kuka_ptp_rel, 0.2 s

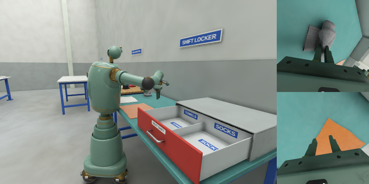R joints 78 68 -64 117 128 -123 -44, 430 -334 962, 0 0 -100, -73 -69 0, 40. L joints 63 30 -28 48 112 -104 43, 636 281 862, 15 -63 -76, 16 -75 65, 11. Torso joints 288. Base. Camera -241 -1339 1265, 41 89 -21, 91 -42 1

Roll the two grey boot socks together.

L: PTP_REL {A1 0.19, A2 -0.22, A3 0.22, A4 -1.62, A5 0.18, A6 -0.16, A7 -1.19}
L: GRIP(6.2)
